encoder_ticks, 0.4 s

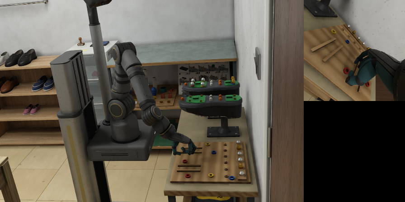R joints 14 9 -39 129 66 39 -104, 359 -229 40, 2 0 -100, 100 0 2, 15, tips 14 20 90, 14 59 92, 5 36 62. Torso joints 406. Base. Camera 515 -1448 790, -20 90 -38, 98 17 -11
2211,2147,1603,3511,2802,2486,864,15,14,20,90,14,59,92,5,36,62,406,0,0,2048

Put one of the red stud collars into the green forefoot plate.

2235,2202,1625,3524,2903,2486,764,16,14,20,90,14,59,92,5,37,61,406,0,0,2048
